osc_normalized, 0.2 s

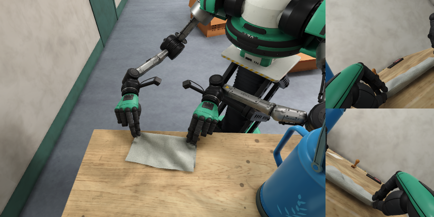R 641 -42 933, 40 60 -69, 47 51 72, 0, tips 15 37 126, 24 48 125, 8 49 126, -10 43 56, -22 42 51. L 525 102 928, 67 26 -69, -60 -35 -72, 0, tips 16 -35 124, 24 -46 124, 5 -45 124, -10 -43 56, -22 -42 51. Camera 799 320 1464, -41 -53 -74, -75 65 -5

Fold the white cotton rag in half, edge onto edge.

[-0.003, 0.001, -0.003, 0.000, 0.000, 0.000, 1.00, -0.008, -0.121, 0.028, 0.018, 0.101, 0.027, 0.010, 0.093, 0.020, 0.000, -0.014, 0.030, 0.002, -0.014, 0.033, 0.000, 0.000, 0.000, 0.000, 0.000, 0.000, 0.96, -0.010, 0.072, 0.028, 0.019, -0.095, 0.023, 0.005, -0.094, 0.022, 0.000, 0.017, 0.033, 0.001, 0.013, 0.029]
